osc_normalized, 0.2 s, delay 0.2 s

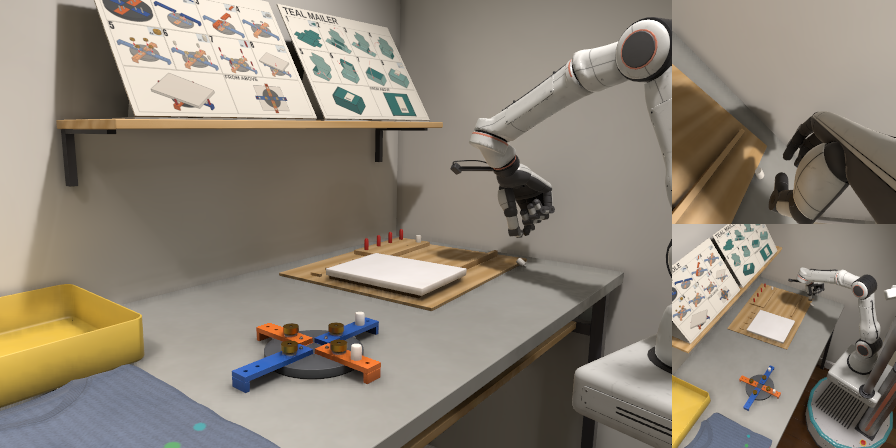R 571 -208 79, -23 -5 -97, 24 -97 0, 13, tips 24 42 154, 25 91 157, 9 62 106, -14 57 93, -30 55 85. Base. Camera -278 972 358, 81 -56 -18, -57 -82 0

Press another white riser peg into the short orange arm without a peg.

[-0.025, -0.002, -0.035, 0.000, 0.000, 0.000, 0.81, 0.000, 0.000, 0.000, 0.000, 0.000, 0.000, 0.000, 0.000, 0.000, 0.000, 0.000, 0.000, 0.000, 0.000, 0.000, 0.000, 0.000, 0.000]
